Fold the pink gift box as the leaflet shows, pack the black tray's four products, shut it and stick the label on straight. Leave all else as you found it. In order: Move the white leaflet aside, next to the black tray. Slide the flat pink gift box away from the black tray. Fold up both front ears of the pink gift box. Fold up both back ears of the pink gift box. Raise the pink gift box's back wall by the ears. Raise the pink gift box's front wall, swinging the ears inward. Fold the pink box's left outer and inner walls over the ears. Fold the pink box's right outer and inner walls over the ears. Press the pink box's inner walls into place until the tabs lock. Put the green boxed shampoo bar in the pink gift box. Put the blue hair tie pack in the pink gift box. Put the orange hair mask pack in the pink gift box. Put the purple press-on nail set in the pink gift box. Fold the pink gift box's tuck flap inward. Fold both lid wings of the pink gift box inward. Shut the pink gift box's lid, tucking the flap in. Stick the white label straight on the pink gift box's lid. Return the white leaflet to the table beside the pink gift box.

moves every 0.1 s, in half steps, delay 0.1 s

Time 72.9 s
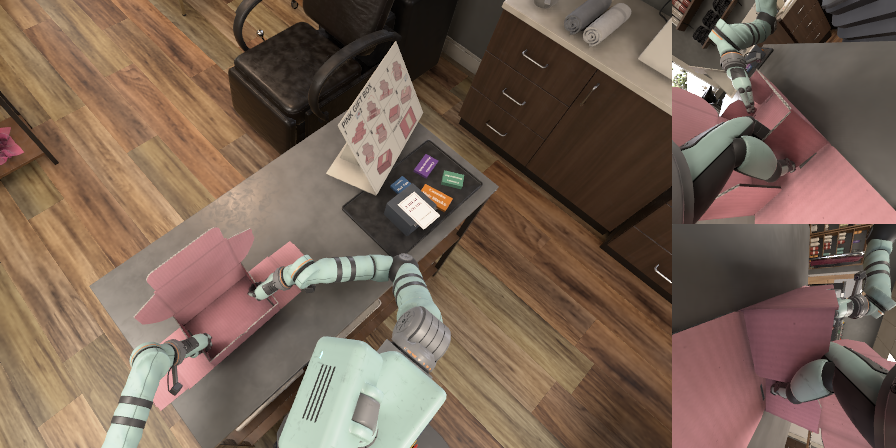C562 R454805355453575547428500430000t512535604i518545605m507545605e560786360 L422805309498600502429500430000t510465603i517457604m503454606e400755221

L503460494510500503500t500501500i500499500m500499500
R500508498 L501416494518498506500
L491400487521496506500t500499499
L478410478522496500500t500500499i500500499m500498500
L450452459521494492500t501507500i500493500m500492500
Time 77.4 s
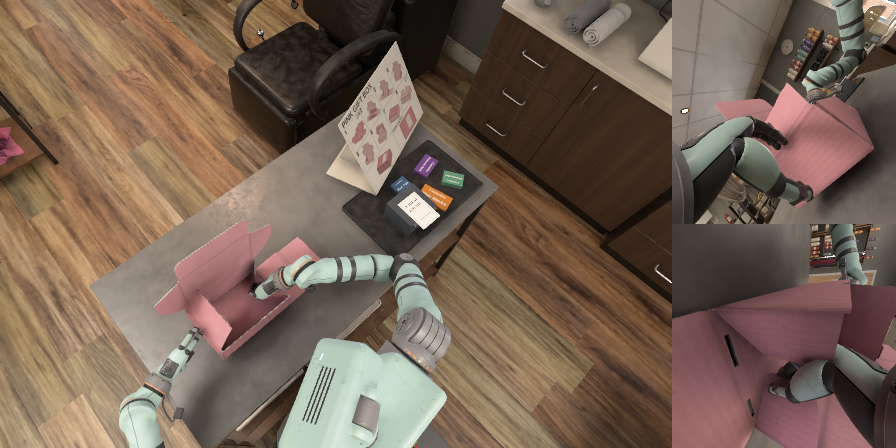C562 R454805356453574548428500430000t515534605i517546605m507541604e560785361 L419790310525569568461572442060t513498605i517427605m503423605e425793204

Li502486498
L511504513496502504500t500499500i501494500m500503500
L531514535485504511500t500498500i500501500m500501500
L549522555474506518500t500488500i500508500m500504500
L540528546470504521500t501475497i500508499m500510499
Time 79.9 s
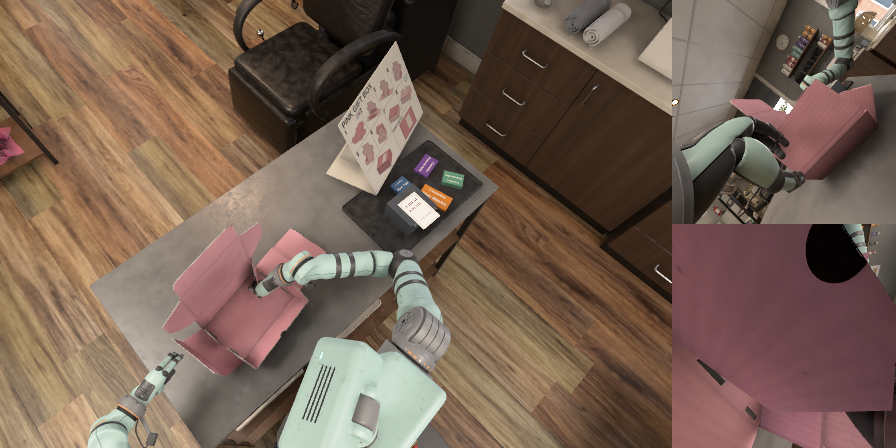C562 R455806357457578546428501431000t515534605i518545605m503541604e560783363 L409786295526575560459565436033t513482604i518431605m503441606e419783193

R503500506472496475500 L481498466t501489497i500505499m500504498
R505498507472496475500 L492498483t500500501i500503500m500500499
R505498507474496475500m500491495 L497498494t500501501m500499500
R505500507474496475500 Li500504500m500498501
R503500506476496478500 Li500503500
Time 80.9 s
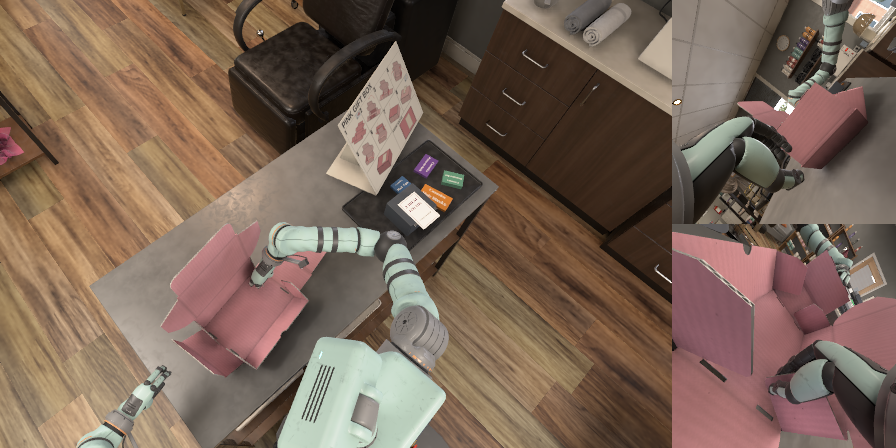C562 R457805359486598512432499427000t515534605i517544605m503540602e549770371 L404787287526575560459565436026t513480605i518441605m503441605e420781188

hold
hold
L504496498
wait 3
L530470483489494509500
L562442464478490518500
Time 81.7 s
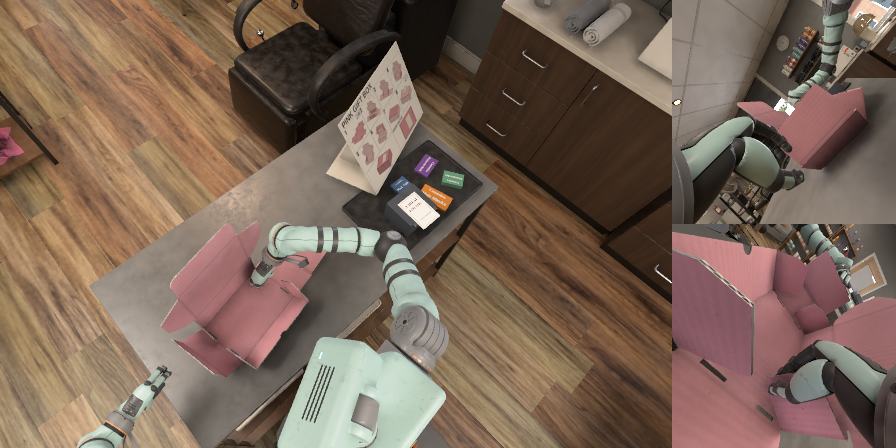C562 R457805359486598512432499427000t515534605i517544605m504540602e549769371 L404786287526575560459565436026t513480605i518442605m503441605e420781188

L576432459474488522500
L578436465474490522500
L580446488474494522500
R500502500 L583458512474498522500e454400520
L585474539474504522500e439432572
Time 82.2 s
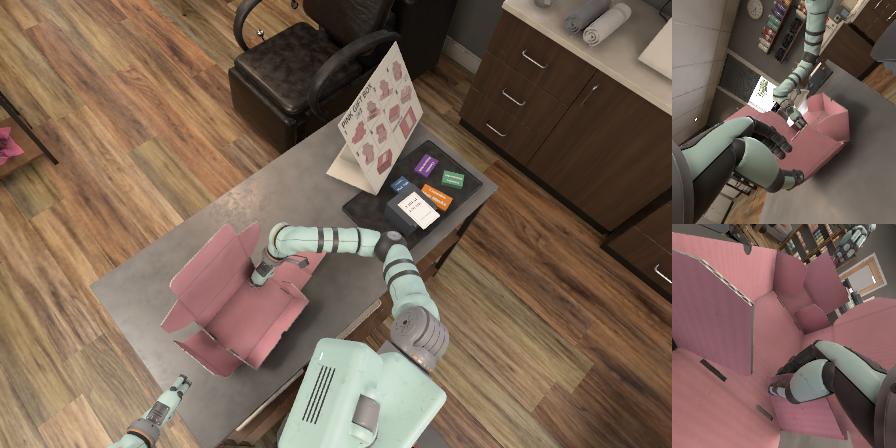C562 R457805358486598512432499427000t515534605i517544605m504540602e549770371 L423772279504591542456540420026t513480605i518442605m503441605e415757172

L580488560474506520500e430470622
L575500572476508520500e436494656
L571512575476510522500e453502674
L555536574476510524500e476510666
L535558568476508522500t500497500i500502500m500503500e496520638
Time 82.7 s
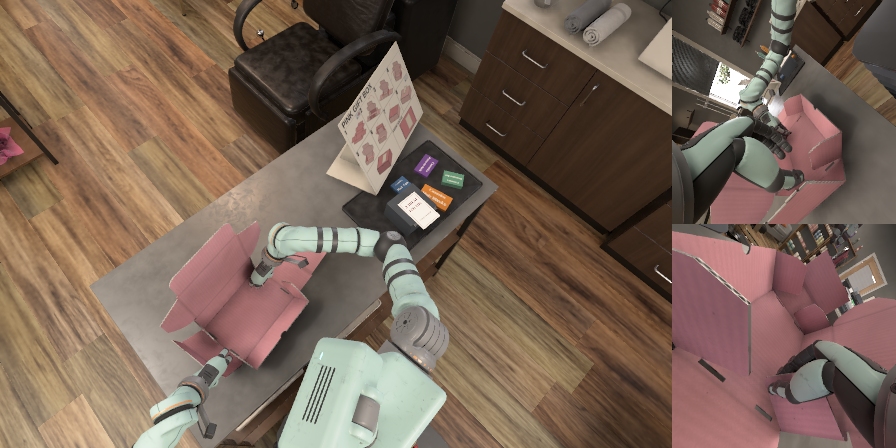C562 R457805358487598512432500427000t515534605i517544605m504540602e549769371 L443771293487597519446509416026t513480605i518442605m503441605e400748206

L517568552482506516500t500495499m500501500
L503568532489504511500t501487497i500507499m500504499
L492566517t500498500i500500501m500501500
L485558507t501492498i500505499m500503499
L488544503t499506502i500498501m500500501
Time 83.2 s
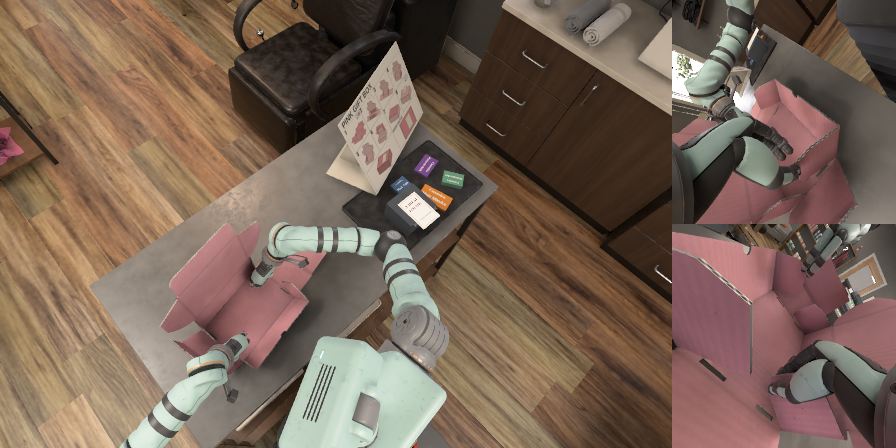C562 R457805358486598512432499427000t515534605i517544605m504540602e549769371 L446789305475597506442490419014t513472603i518446605m503444605e401756226

L494530501t500505501i500499500
L498514500
Lt500503500m500499500
hold
Lt500497500i500503500m500504500
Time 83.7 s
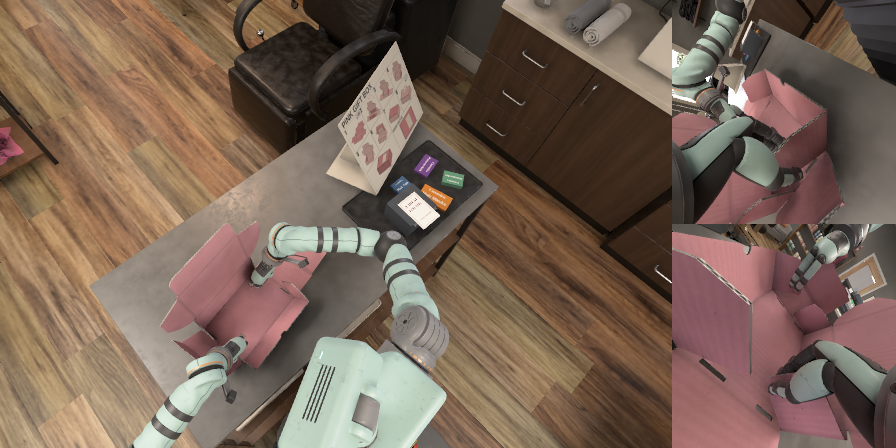C562 R457805358486598512432499427000t515534605i517544605m504540602e549769371 L444796306475597506442490419020t513477605i518444605m503444606e402761224

Lt500495500i500505500m500505500
Lm500505500
Lt500495500i500505500m500506500
Lt500496500i500505500m500506500
Lt500496500i500505500m500506500
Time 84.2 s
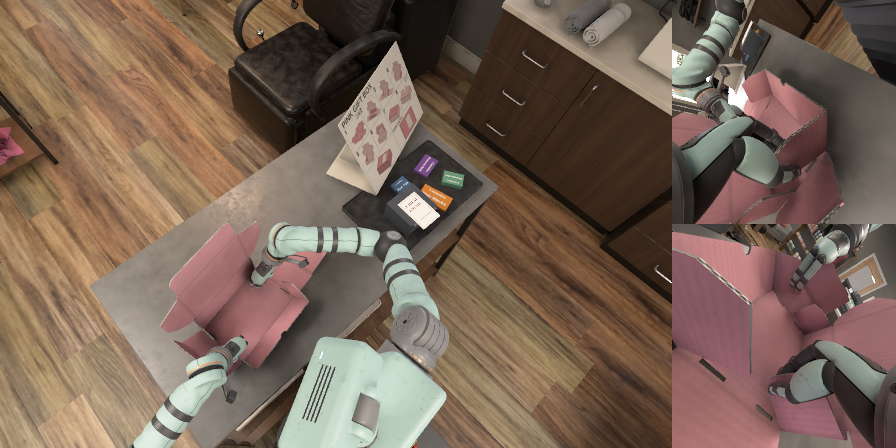C562 R457805358486598512432499427000t515534605i517544605m504540602e549769371 L444796306475597506442490419011t513473604i518449605m503449606e402761224

Ri499476486m501490494 Lt500496500i500505500m500506500
Lt500496500i500506500m500505500
R502502500 L500498500500502500500t500495500i500505500
L496498500t500493498i499505498m500503498
R500498502496500498500 L490498499500504500500t502480491i499512494m501506496
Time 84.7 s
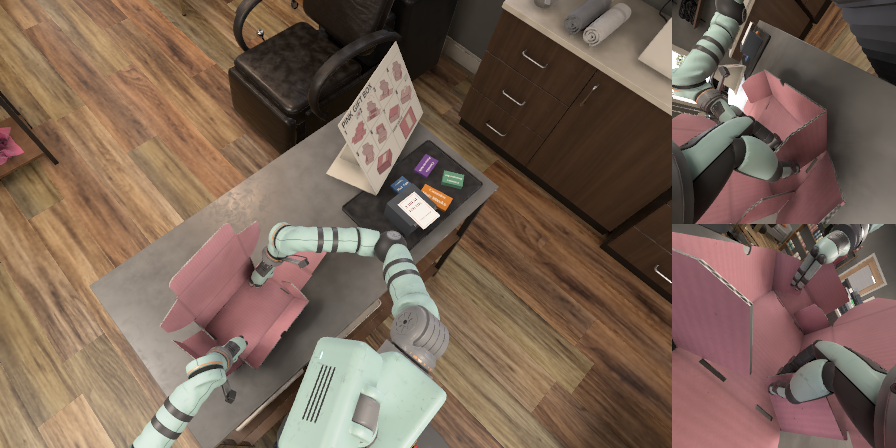C562 R457805358486598512432499427000t515534605i517544605m503540602e549769371 L444796306475597506442490419000t513469605i518456606m503456606e402761224

R493490505493500493500 L482498498500506500500t504469482i498519488m501510493
R487482509491500491500 L474498497500506500500t504467480i498521487m501511493
R483476512491502491500 L468498495500508500500i497522487m501512493
R481476514491502489500 L466498495500510500500
R481480514491500489500t503532482i499476485m501488492 L466498495500510502500i498522488m501512494
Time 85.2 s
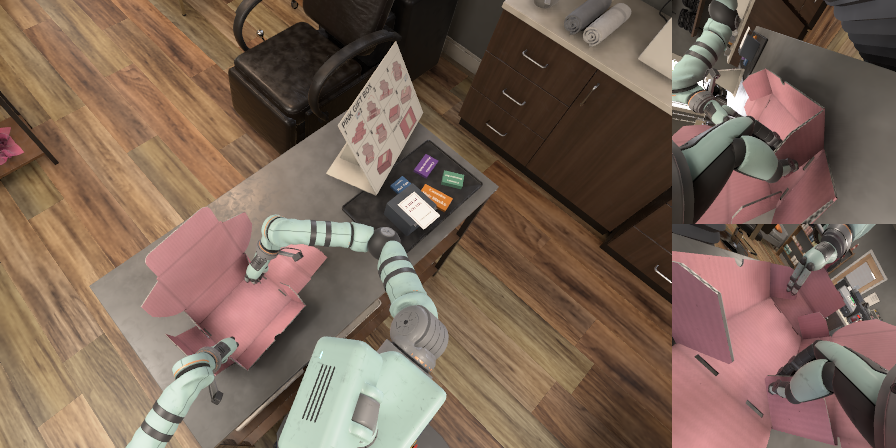C562 R455802360492599506432499427000t515534605i517544605m503541603e544766372 L438796306475597508437490423000t513466604i518456605m503457605e402760220

R483482512491500493500 L470498495500508502500m502511494
R485484513492500495500 L476498496500506500500
R489488509496500496500 L484498496498506500500
R493492505498500498500 L490498497
Rt502525488i499482490m500490494
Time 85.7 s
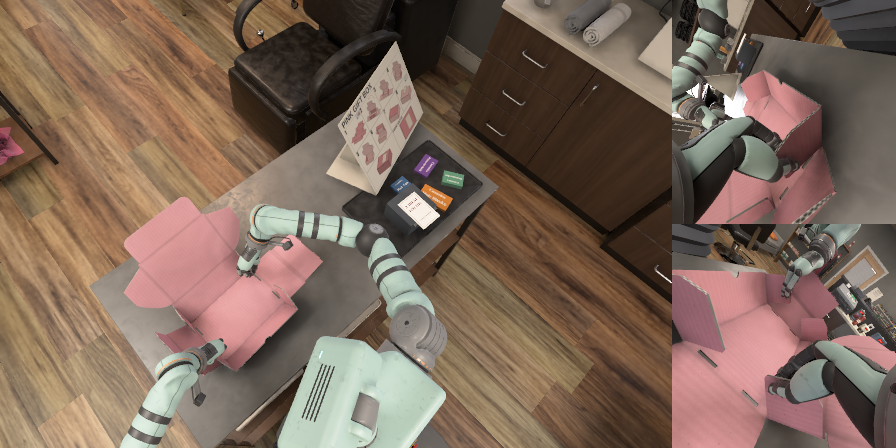C562 R450798364500600499432499427000t515534605i517543604m504542604e536761372 L430797305476597509431490428000t515467604i518456605m505458605e401758217

R500496500t501509497i499494498m500496498
Rt501500500i500501500m499500500
Rt501499499i500502500m499501499
Rt500499499i500502500m500501499
Rt500499499i500502500m500502499 L500498498
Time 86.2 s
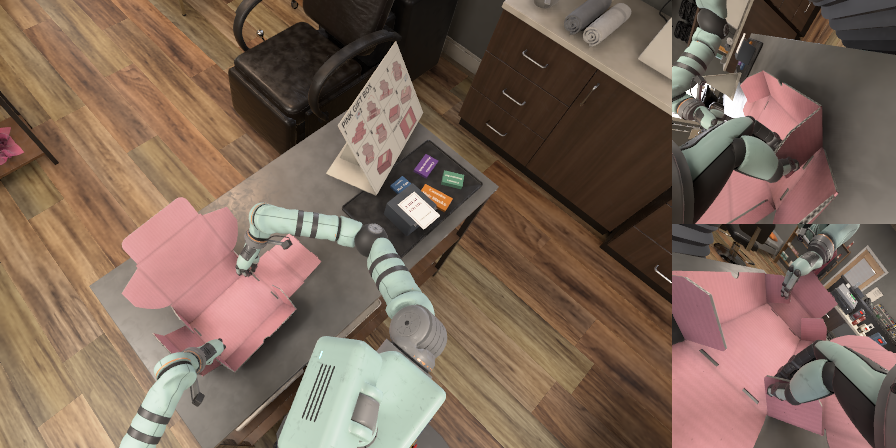C562 R450798364500600499432499427001t515531605i517545605m504544605e535761372 L430797305476597509431490428000t515467604i518456605m505458605e401758217

Rt500495500i500506500m500506500
Rt499489500i500511500m500512500
Rt498491500i501509500m500510501
Rt498495500
hold
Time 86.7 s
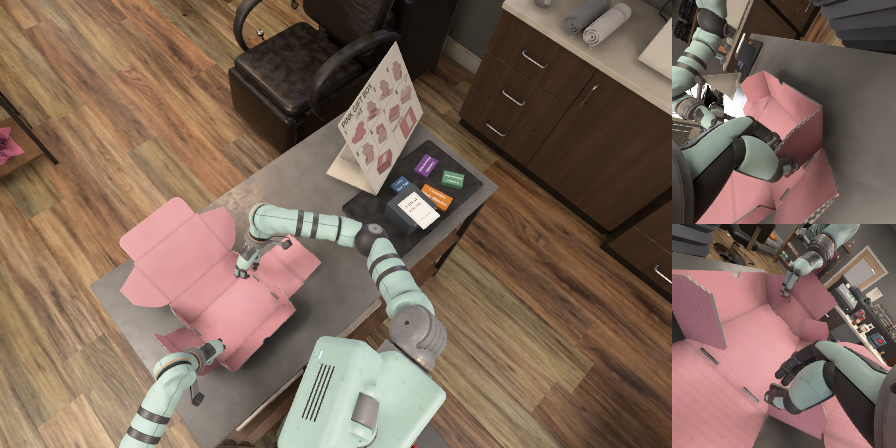C562 R450798364500600499432499427020t514523604i517555605m504555604e535761372 L430797305476597509431490428000t515467604i518457605m505458605e401758217

hold
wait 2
R502494502t500502499i500501500
R503490506500498500500t500508499i500498500m500499500
R503488508t500502500i500500501
R503490506500498500500t500504500i500499500
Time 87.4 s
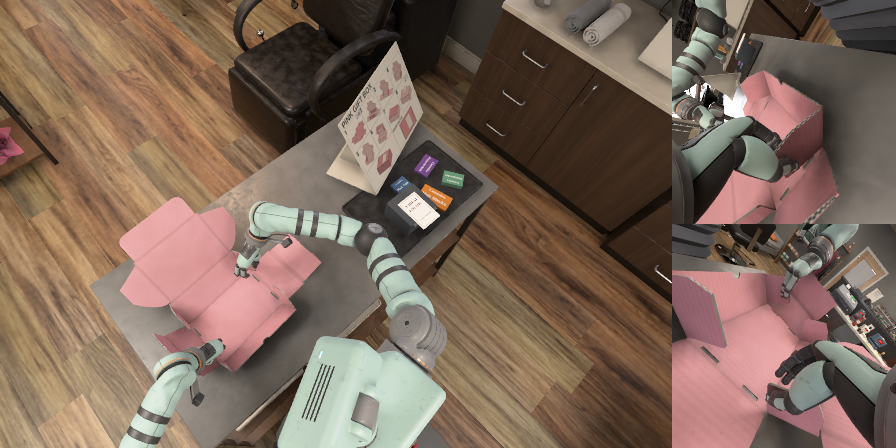C562 R450797365500600499432499426019t513524604i518556605m504556605e535761372 L430797305476597509431490428000t515467604i518457605m505458605e401758217

Rt501511497i499493498m500495499
R502496500t500498500i500499500m500499500
Rt499499501i500499501m500499501
Rt499499502i500499501m500497501
Ri500496500
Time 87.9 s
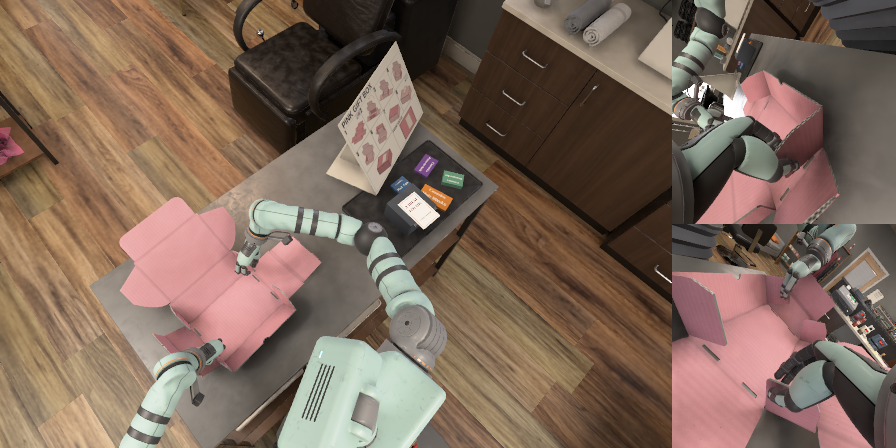C562 R450796366500600499433499426012t513528604i518553605m504553605e535760372 L430797305476597509431490428000t515467604i518457605m505458605e401758217

Rt500505500i500494500m500495500
Rt500506500i500495500m500495500
Rt500506500i500495500m500495500 Lt501468480i498521488
Rt500505500i500494500m500494500
Rt500501500i500494500m500497500
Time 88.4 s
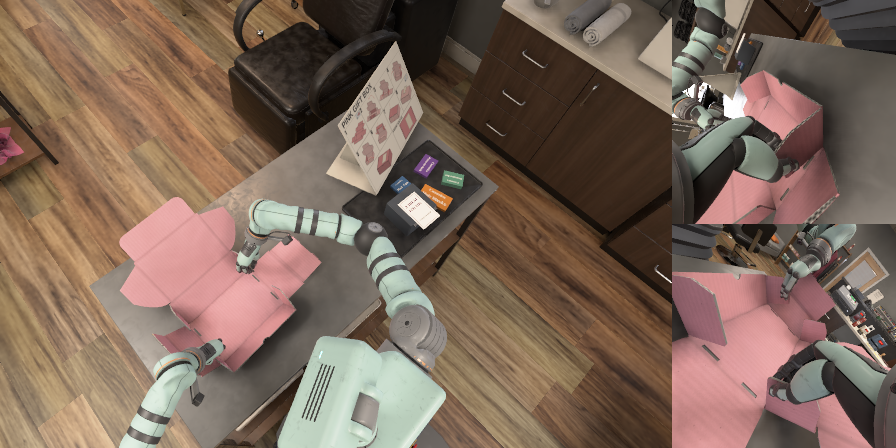C562 R450796366500600499433499426001t513533605i518547605m504547606e535760372 L430797305476597509431490428000t515467604i518457605m505458605e401758217

Rt501514494i499492496m500496497
Rt503527486i499485492m500492495
R502498498t505537477i498480487m500489493 L500498500
R505500494504500502500t505534479 L498502504496498500500
R509504489505500507500i502478488m502488493 L495506510492496497500
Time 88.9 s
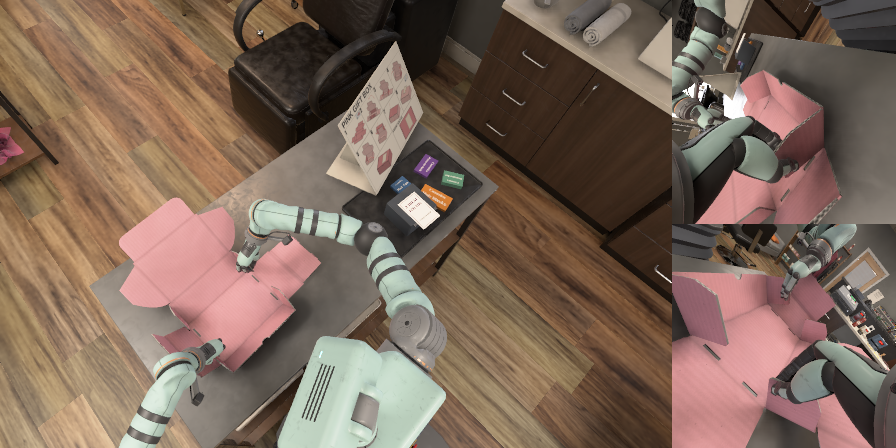C562 R450796366499600499433499426000t511536604i515545605m501545605e535760372 L429797305476597509432490428000t514467604i518457605m505458605e401758217

R516508485507500509500t506533480 L494510516488496495500
R520514484509500509500 L492514517485498492500
R520518484509500509500 L490518519483498492500t503467481i498519489m499512493
R520522484509500509500 L490522519481496492500
R518526484507500509500 L490524517482496494500
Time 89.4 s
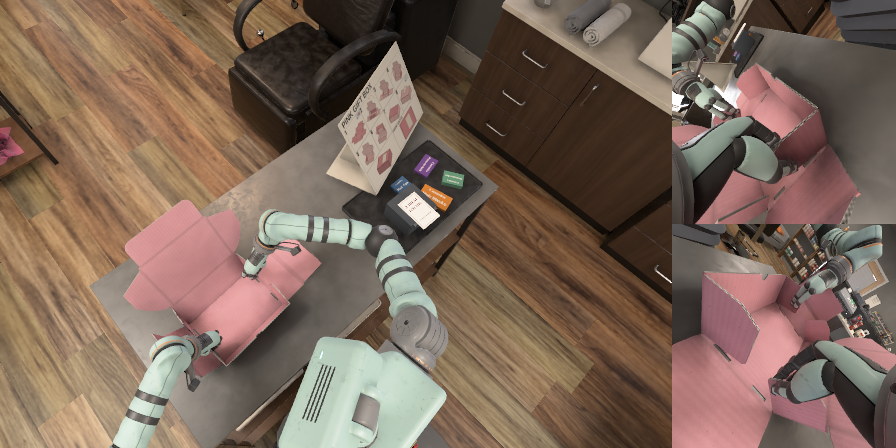C562 R454799362492599506433499426000t512536604i517545605m501544604e542764372 L427799309482598497433485427000t512467604i518458604m505458605e401757225

R518528484507500509500 L492522515484498496500
R515528487507502509500 L495520510490498499500t505467480i498517491m501512493
R511524491507502509500 L495516506494500499500
R507516493509500509500 L496510502498500500500
R505510494507500509500 L498506502
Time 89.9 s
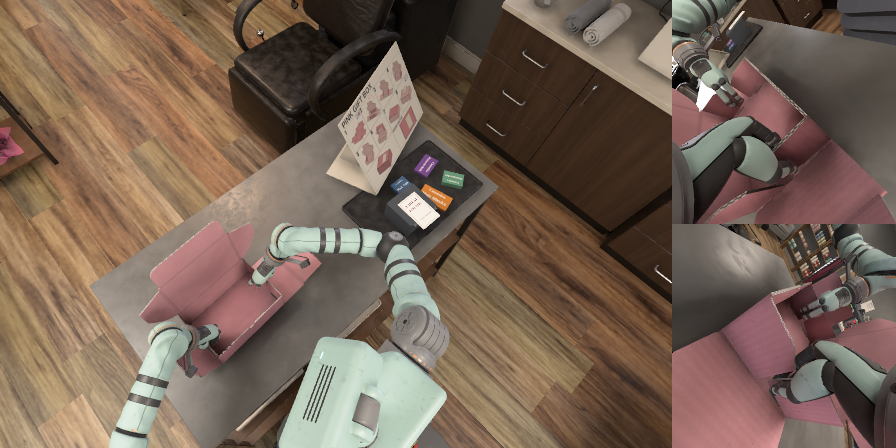C562 R457805359481597516433499426000t512536604i517545605m501544604e551770371 L426804312487598484433479428000t511468604i518459604m502457606e402757233

R504506498504500504500
L500504500
hold
R500504498 Lt507466480i498515492m502511493
R500504498500500500500
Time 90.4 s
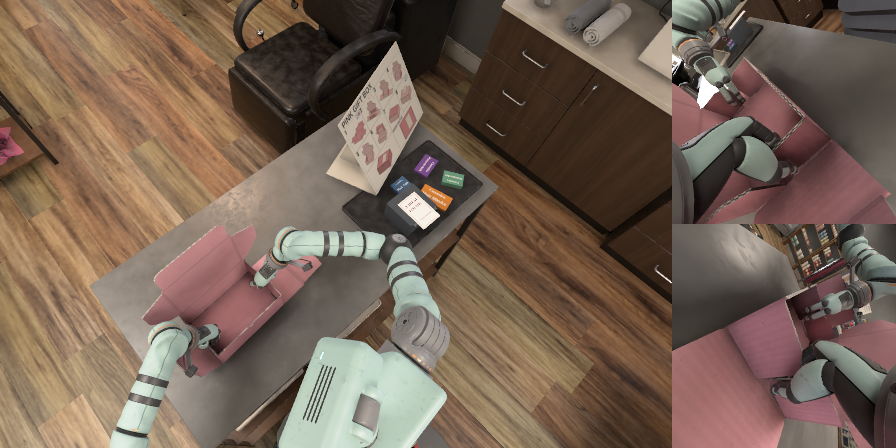C562 R457806359477595519433499426000t512536604i517545605m501544604e553772370 L425805313487598485433480428000t511468604i518459604m502457606e403758233

R502506496507502509500
R503510494516502518500 Lm501513492
R501510492522502522500
R499506490524502524500e525540472
R497504490522500524500
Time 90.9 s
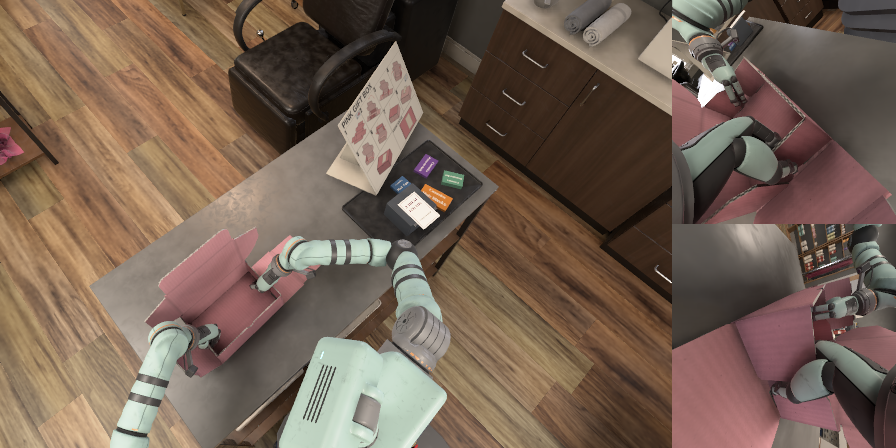C562 R457807358466589530432499426000t512536604i517545605m501544604e558776367 L425805313487598485433480428000t511468604i518459604m503457605e403758233

R499504492520500522500
R501504494513500513500
hold
hold
hold
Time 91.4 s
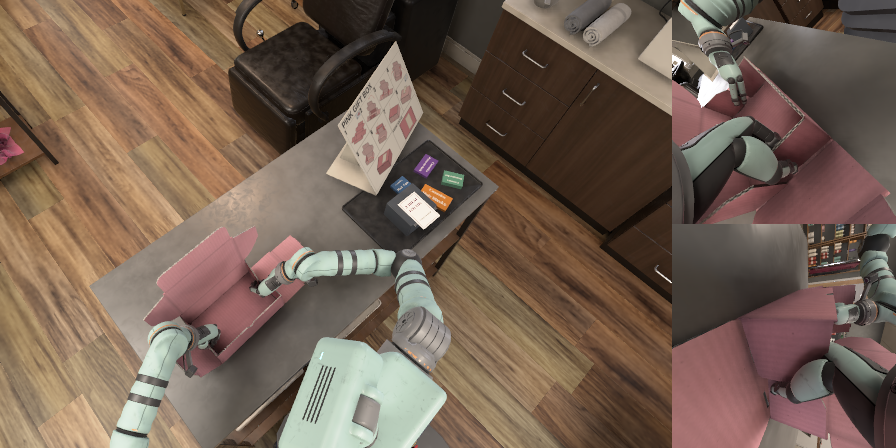C562 R456807357455579541432499427000t513536604i517545605m501544604e562782363 L425805313487598485433480428000t511468604i518459604m503457605e403758233

Lt504481492i499507497m501506497
L500502498t501500500i500501500m500501500
Lt500501500i500499500m500499500
Lt500501500i500498500m500498500
Lt500501500i500497500m500497500
Lt500501499i500497500m500496500
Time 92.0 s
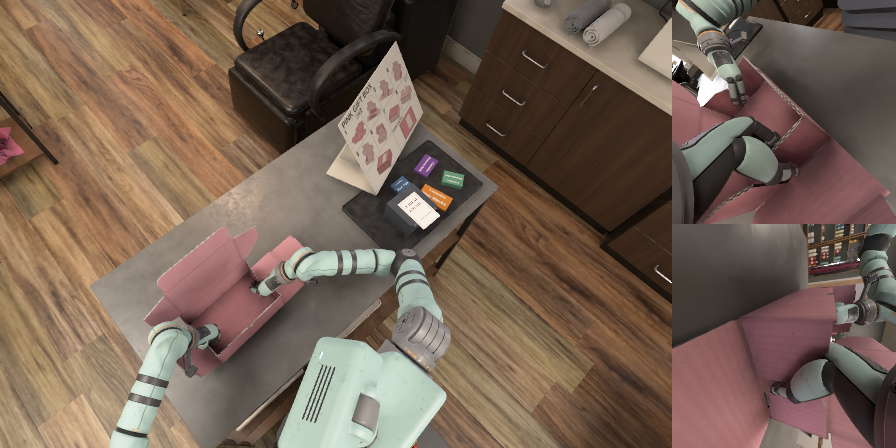C562 R456807357455579541432499427000t513536604i517545605m501544604e562782363 L425805313487598485434480428002t512471605i518457604m503456606e403758233

Lt500507499i500490500m500490499
Lt501509500i500488501m500489500
Lt501507500
Lt501503501
Li499497500m501498500
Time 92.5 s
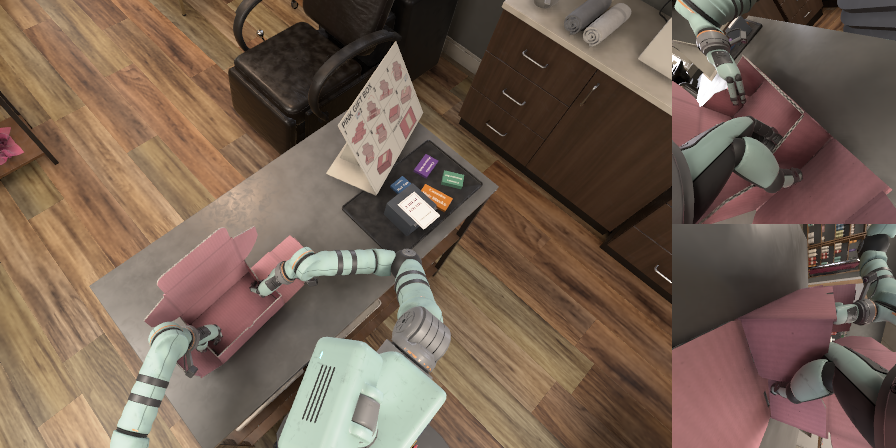C562 R456807357455579541432499427000t513536604i517545605m501544604e562782363 L425805313486598485434479428021t512479604i518445605m503444605e403758233

hold
L502474500502500500500
L502432500506502499500e492476495
L502402498510502497500t500502500i500498500m500498500
L499396494513502495500
L489402485515498489500
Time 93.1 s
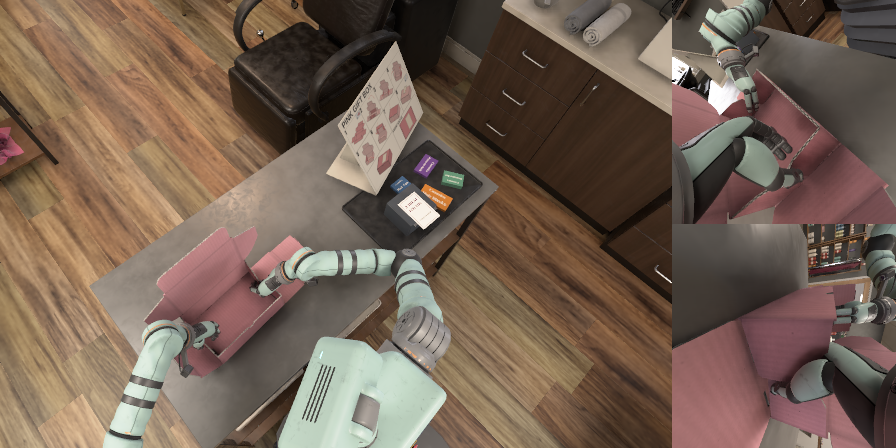C562 R456807357455579541432499427000t513536604i517545605m501544605e562782363 L425793313487599490433483428024t513479605i517443605m504442605e401753231

L475412471522494484500
L464424460528492481500
L460434458528492481500
L456452455528492481500t500505500i500495500m500495500
L452472455528492479500t500509500i500491500m500491500
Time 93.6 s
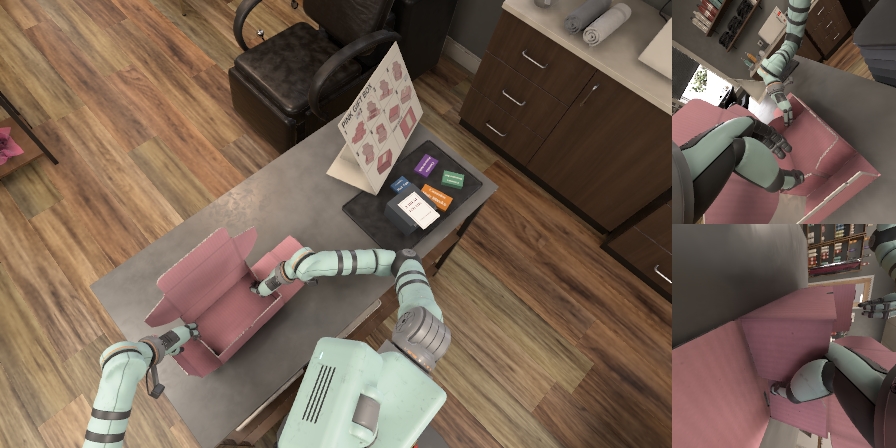C562 R456807357455579541432499427000t513536604i517545605m501544605e562782363 L419772307499600509435506424027t512480605i517441605m504441605e398747215

L448486455528492479500m500492500
L448498453528494481500
L452510457528494481500t500502500
L455520463528494479500t500506500i500494501m500494500
L461532470528494479500t500509500i500491501m500491500
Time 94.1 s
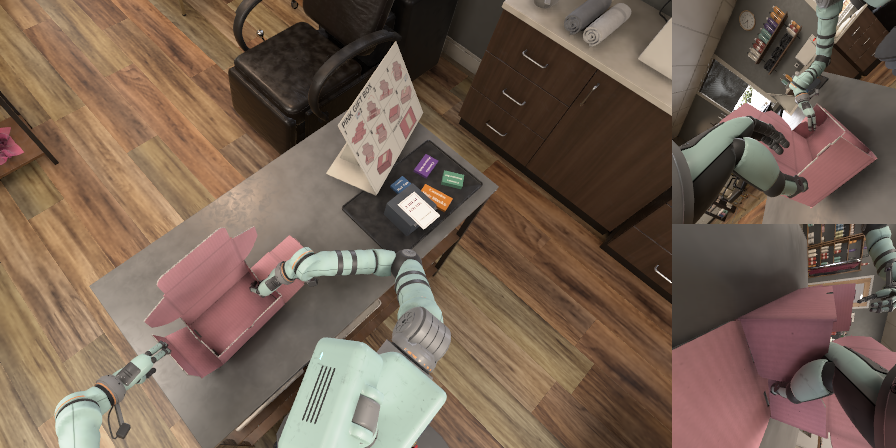C562 R456806357455579541432499427000t513536604i517545605m501544605e562782363 L406766295516592536444538426044t512489605i518433605m504432606e404755195

L470544479528494481500i500492500
L477554488528496481500e538586504
L482562494528496481500e548600525
L490572501528496481500e558606542
L501580508528498483500e563600556
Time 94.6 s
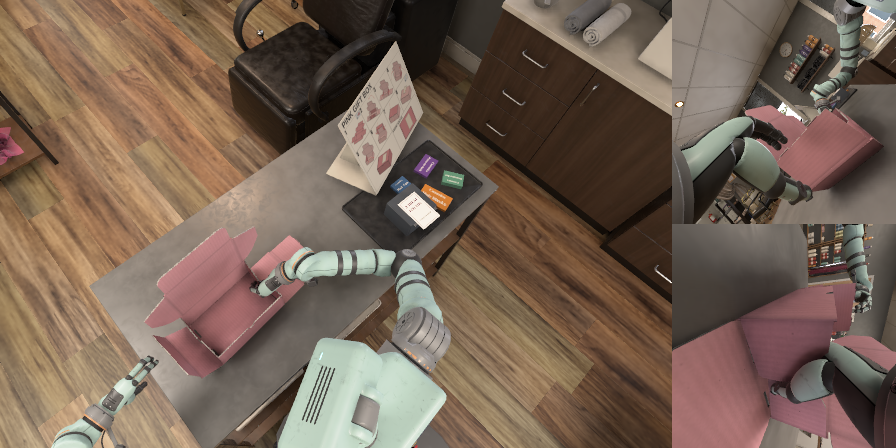C562 R456807357455579541432499427000t513536604i517545605m501544605e562782363 L397780289532571562460570441061t512497605i518424605m503424606e414777193

L511578515524498484500e557580558
L518562520515500489500e545554549
L518542518509500495500e531532535
L513522511e516516520
L506508505500500500500
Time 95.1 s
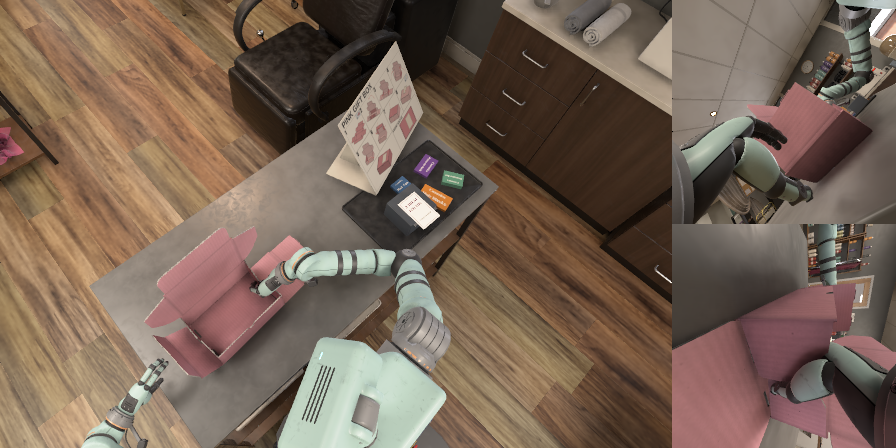C562 R456807357455579541432499427000t513536604i517545605m501544605e562782363 L399797293539554575470584455062t512498605i518424605m503424606e428796206

L502502500500500500500
hold
R502506500 L502496500
hold
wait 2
Le485486486
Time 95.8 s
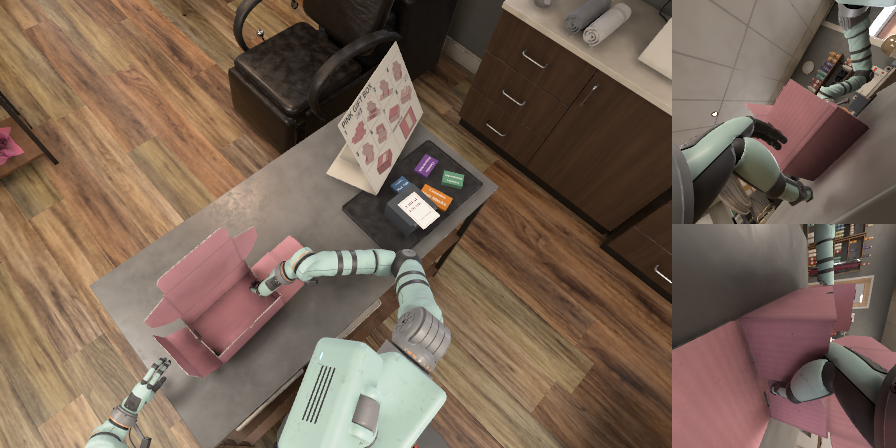C562 R456807357455579541432499427000t513536604i517545605m501544605e562782363 L399799294539553575471585456062t512498605i518424605m503424606e429797207

Le473474473
Le469468471
Le470468475
hold
hold
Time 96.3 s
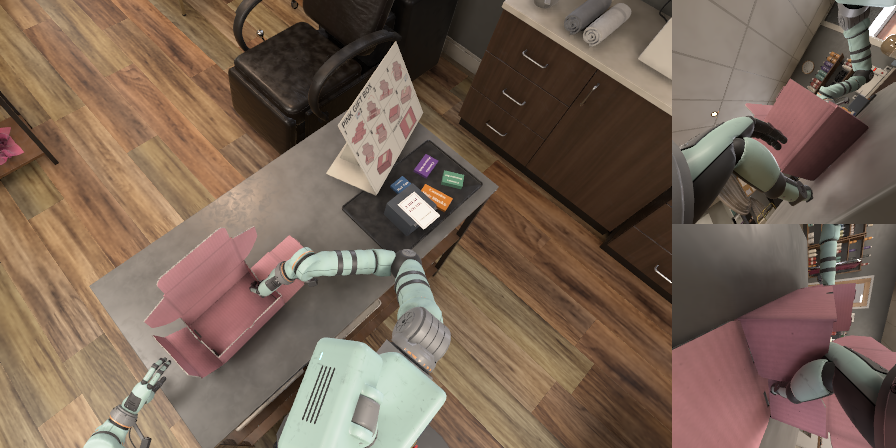C562 R456806357455579541432499427000t513536604i517545605m501544605e562782363 L399799294539553575471585456062t512498605i518424605m503424606e423790200

R502506500506500501500 L524498516e515516508
R502506500508500499500 L549498533500498500500e536536520
R502506500510498497500 L558494546e547546535
R502506500511498493500 L555488554e540538542
R502506500511500493500 L536478540
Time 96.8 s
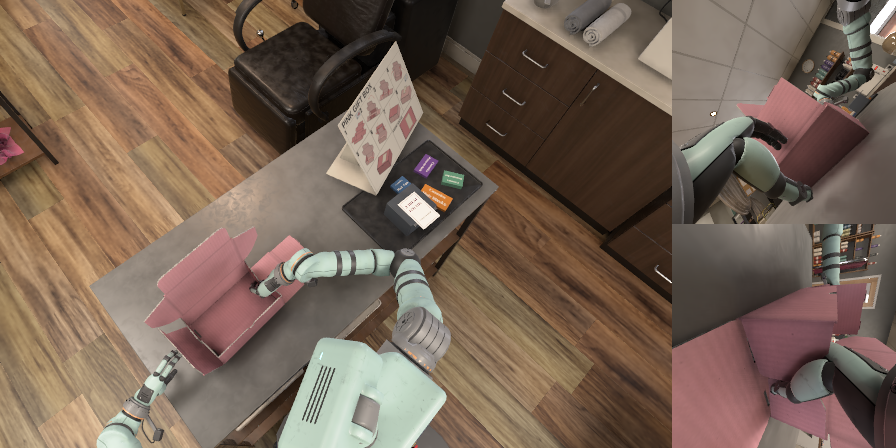C562 R456807357457579544432504426000t513536604i517545605m501544604e561782363 L408799300539553576471585455062t512498605i517424605m503424606e429796204

R500504500510500497500 L518472520
R500504498508500497500 L515470514498500502500
L519470516494500503500
R500504500504500500500 L520474520491500507500
L522478524489500507500
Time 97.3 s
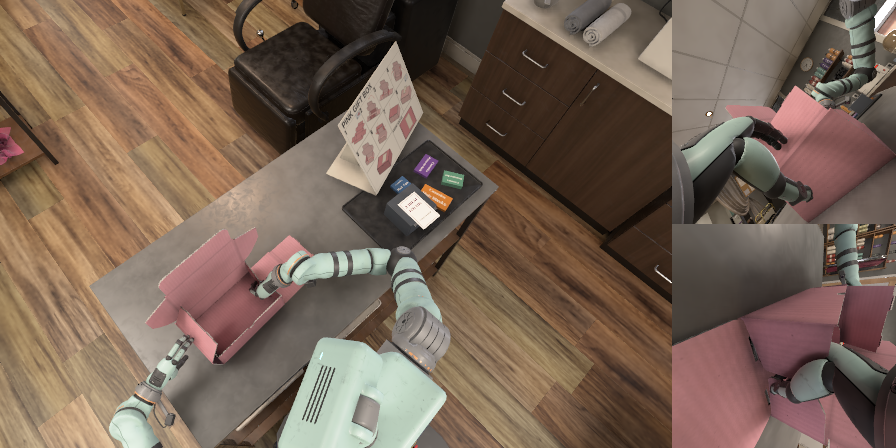C562 R456807357461578549433512427000t513535604i517545605m501543604e558781364 L414793307538555574470583453061t512498605i517424605m503424606e430798207

L524484524489500507500
L524490524489500507500
R502504500497500506500 L522494524489500507500
R502504502491500511500 L520498520489500509500i501499500
R504504502489500513500 L517502516489500507500
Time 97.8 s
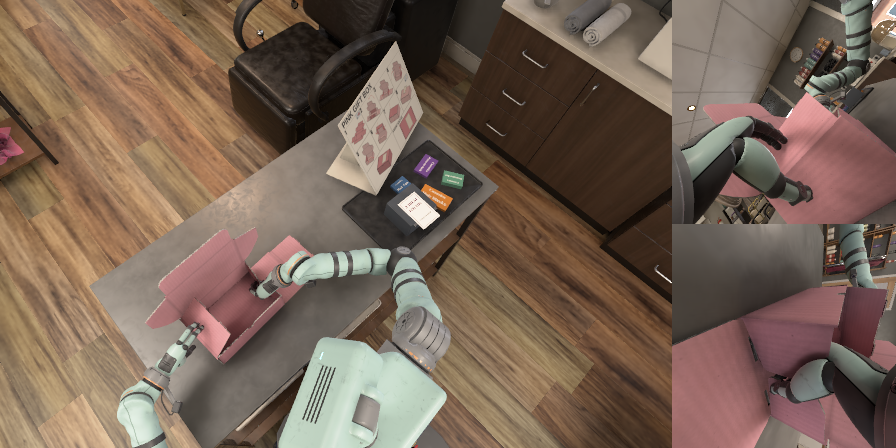C562 R456807357460578548433510427000t513535604i517545605m501543604e559781364 L420790314534565568465576445061t512498605i517424605m503424606e426795210

R504504502489500513500 L513502511491500505500
R504504502493500509500
hold
hold
R502506500 L508502499495496508500t500499500i500503500m500503500
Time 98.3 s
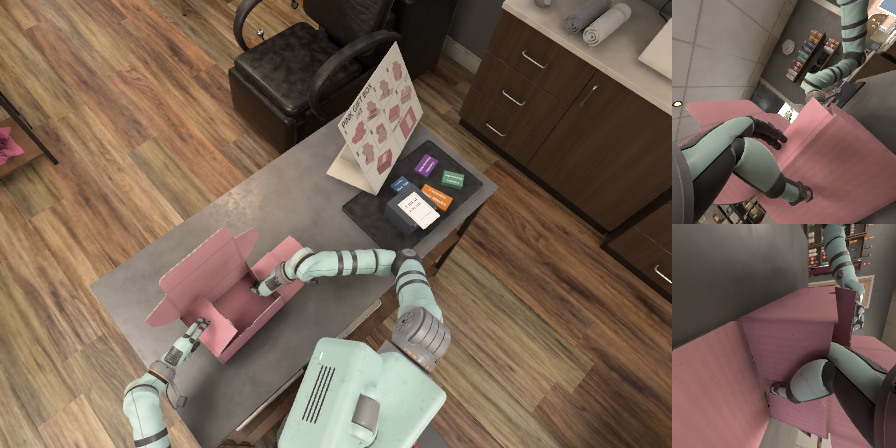C562 R456807357455579541432500427000t513536604i517545605m501544604e562782363 L422790316531570564462571441062t512498605i518423605m503423605e424793211

L514506497492494515500t501498500m500501500
L519508496490494517500t501485500i499511501m500505500
L517510496488494517500t501478498i499515500m500507499
Rt503533480 L510516499480496518500t502469495i500522498m500512498
L506524503472498519500t502478496i500518498m500508499
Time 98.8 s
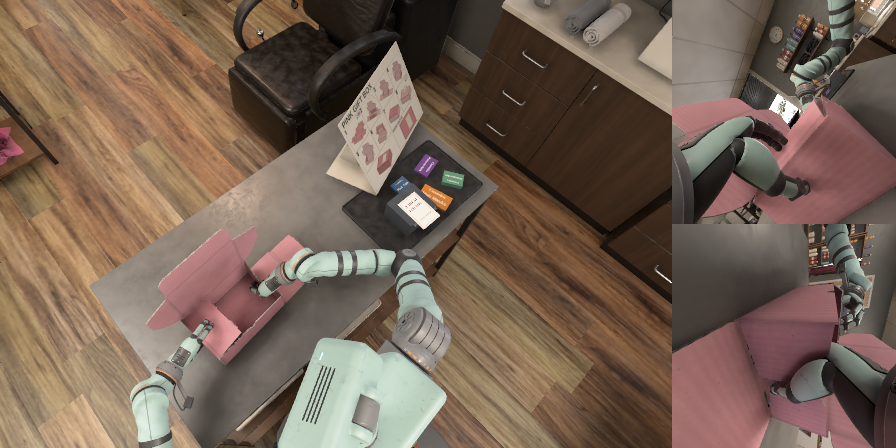C562 R456807357455579542432500427000t513536604i517545605m501544605e562782363 L424792316521577561458563435053t513492605i517426606m504426606e423791207

L502526500468500521500i500517497m500510499
L498526498468502519500t503492498i500511498
L498524504472500517500t503499500
L497518508474500516500t503497500i500509499m500506500
L497512510477500514500t502495500m500506500
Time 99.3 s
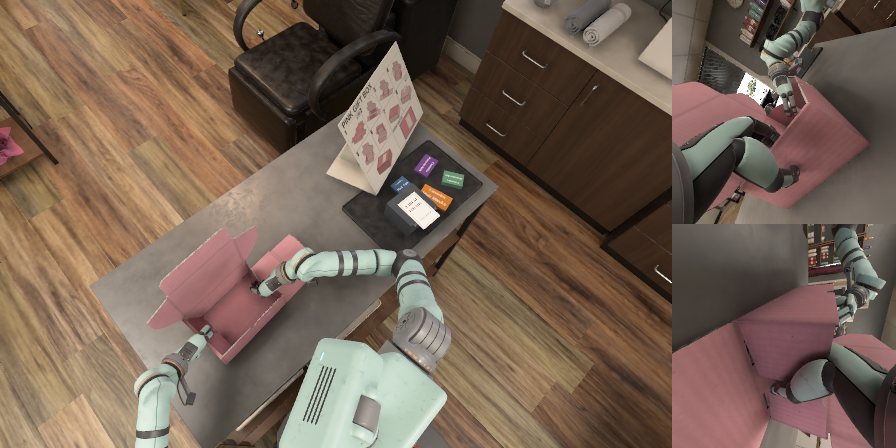C562 R456807357454579541432499427000t512536604i517545605m501544605e562782363 L424800314503593537449533420021t512474602i518442604m503439604e414782210

L497512512477500514500
L497514512476500516500t500497500i500504500m500502500
L497516510478502516500t500498500i500502500m500501500
L497522506487510509500t500499500i500501500
L500528500494516501500t499497500i500502500
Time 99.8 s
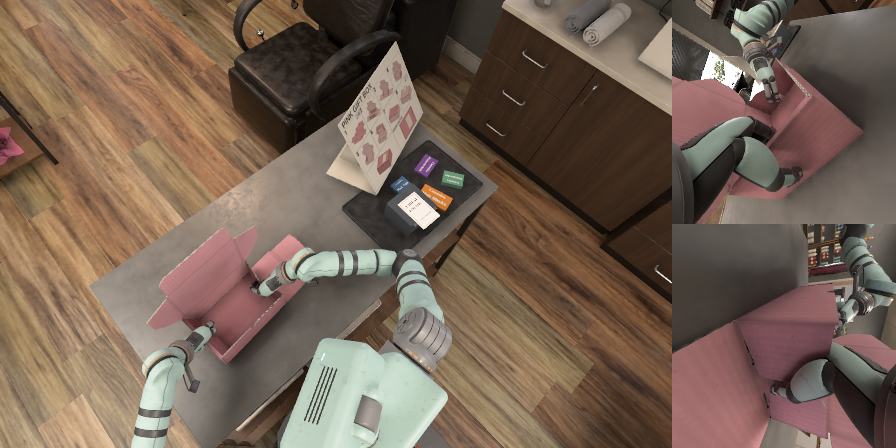C562 R457807357454579541432499427000t512536604i517545605m501544605e562782363 L423803316489598516446508416022t514477604i518443605m504441604e409775220

L498522496498514500500t501482495i499512497m500505499
L497510494500508500500t503470488i499521493m500510497
L497506494498506500500t504466484i499525490m500512496
L497506494498506500500m501512496
Lt504469485
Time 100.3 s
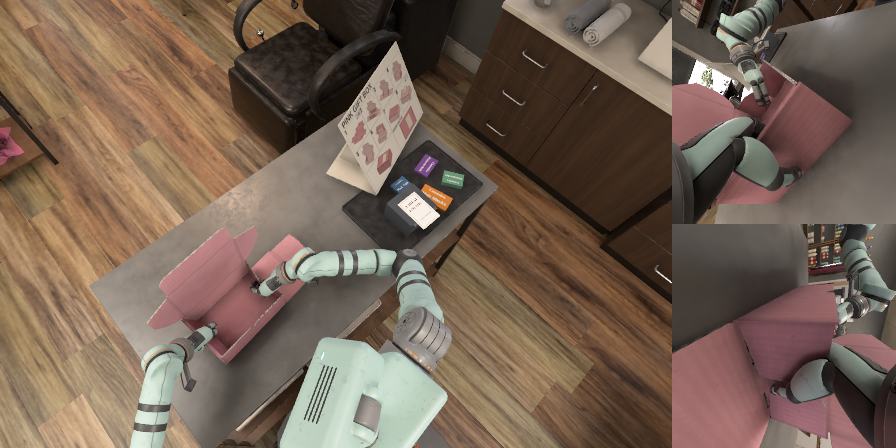C562 R457807357454579541432499427000t512536604i517545605m501544605e562782363 L423806316490598516437506422021t513475604i517442605m503441604e409775221

L498504496498504500500
L500502496500506500500i502519493m500507498
L500500498500506500500t504473487i502517494m500506499
L502498498500504500500
L502498496500504500500i498517493m500506498
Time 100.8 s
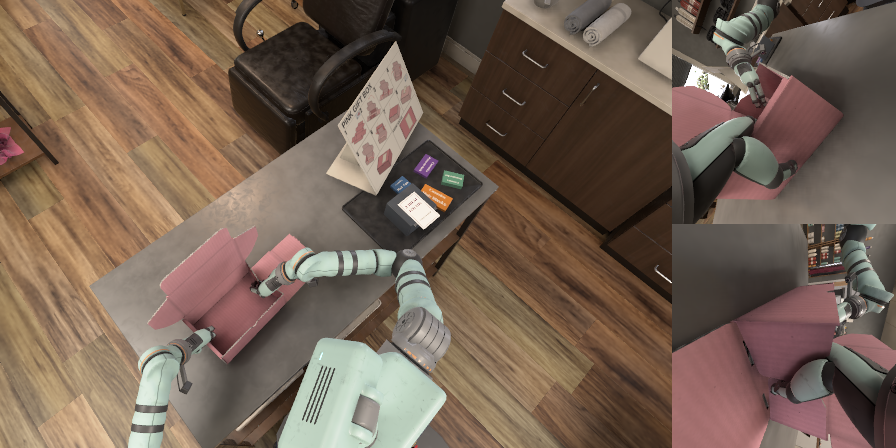C562 R456807357454579541432499427000t512536604i517545605m501544605e562782363 L421806315490598516434505425004t514467601i519451603m504450602e409775221

Lm500506498
Lt502475486
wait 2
Rt501518492i500488495m502494497
Rt499500500i500499500m500499500 Li494518491
Rt500499500i500501500m500501500
Rt500499500i499502500m499502500
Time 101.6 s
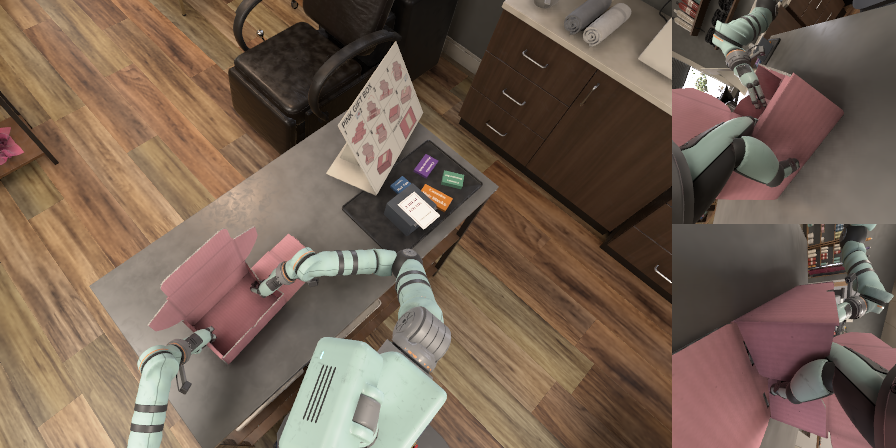C562 R457807357454579541432499427000t512534605i518546606m501545605e562782363 L422806314490598516433505426003t516467602i519451604m504450603e408774221

Rt500499499i499502499m500502499
Rt500498499i499503499m500503499 L500500502
Rt500491500i500509500m500508500
Rt501484500i501512501m501512501
Rt501484500i501509501
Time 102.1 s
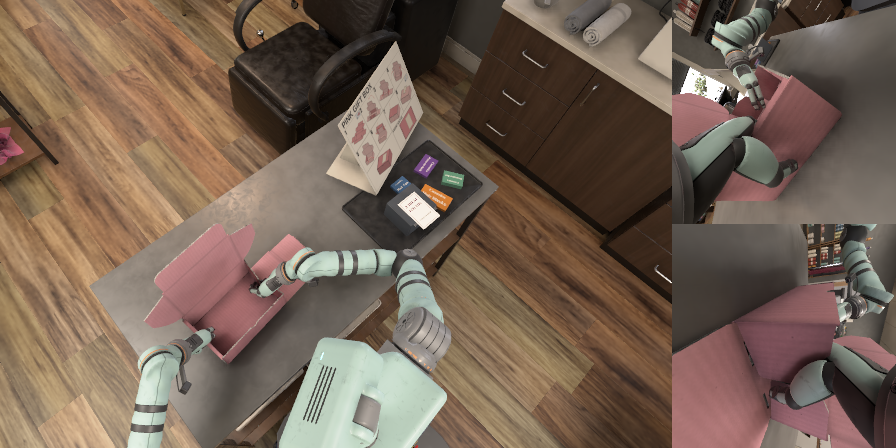C562 R457807357454579541432499426010t512529604i517552605m501550604e562782363 L422806314491598515433505426003t514467602i515451603m503450603e408774221

Rt501488499m502506500
Rt500498500
Rt500502500m502501500
R500488502496500498500t500504500
R498460504483498486500t500503500
